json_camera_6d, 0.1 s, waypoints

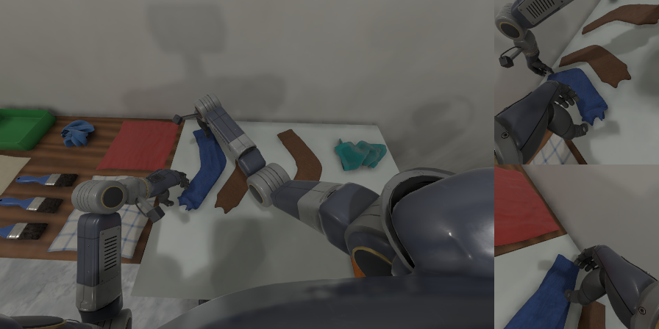R -182 -149 788, -1 53 85, -42 -77 48, 55, tips 15 12 124, 21 82 125, 4 82 125, -13 83 122, -27 85 109. L -223 96 590, 1 53 85, -49 74 -46, 50, tips 14 -15 124, 21 -79 125, 4 -79 125, -13 -80 122, -28 -81 109. Base. Head -17 57. Camera 1432, 0 -54 -84
{"right": {"position": [-0.182, -0.149, 0.788], "rotation": [-0.908, 0.352, -0.228, -0.419, -0.771, 0.480], "gripper": 0.055, "thumb": [0.015, 0.012, 0.124], "index": [0.021, 0.082, 0.125], "middle": [0.004, 0.082, 0.125], "ring": [-0.013, 0.083, 0.122], "little": [-0.027, 0.085, 0.109]}, "left": {"position": [-0.223, 0.096, 0.590], "rotation": [0.872, 0.412, -0.264, -0.489, 0.740, -0.462], "gripper": 0.050, "thumb": [0.014, -0.015, 0.124], "index": [0.021, -0.079, 0.125], "middle": [0.004, -0.079, 0.125], "ring": [-0.013, -0.080, 0.122], "little": [-0.028, -0.081, 0.109]}, "base": [0.000, 0.000, 0.000], "head": [-0.298, 0.994]}

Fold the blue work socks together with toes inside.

{"right": {"position": [-0.186, -0.145, 0.796], "rotation": [-0.908, 0.348, -0.232, -0.418, -0.769, 0.483], "gripper": 0.056, "thumb": [0.015, 0.011, 0.124], "index": [0.021, 0.082, 0.125], "middle": [0.004, 0.082, 0.125], "ring": [-0.013, 0.083, 0.122], "little": [-0.027, 0.085, 0.109]}, "left": {"position": [-0.225, 0.092, 0.586], "rotation": [0.873, 0.411, -0.263, -0.488, 0.740, -0.462], "gripper": 0.050, "thumb": [0.015, -0.014, 0.124], "index": [0.021, -0.079, 0.125], "middle": [0.004, -0.079, 0.125], "ring": [-0.013, -0.080, 0.122], "little": [-0.028, -0.081, 0.109]}, "base": [-0.001, 0.000, 0.000], "head": [-0.297, 0.994]}
